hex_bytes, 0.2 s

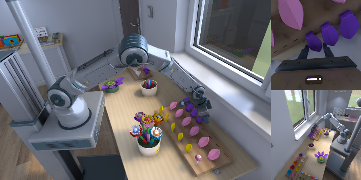R 319 673 633, 40 91 9, 6 -13 99, 50. Base. Camera 704, -5 59 81, 100 9 0

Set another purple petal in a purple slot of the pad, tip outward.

800800800800800800990800800800
